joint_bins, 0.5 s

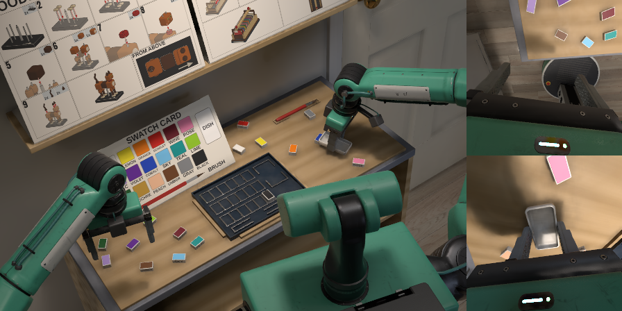R joints 116 44 -121 96 -74 66 4, 646 -254 34, 14 12 -98, -65 76 0, 43. L joints 107 72 -77 126 113 -110 59, 401 340 167, 0 0 -100, 0 -100 0, 110. Torso joints 439. Base. Camera -605 333 1331, 70 -17 -70, -32 -95 -8

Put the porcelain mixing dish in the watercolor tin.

134 115 132 126 134 139 155 81 128 128 128 128 128 128 128 255 128 128 128 128
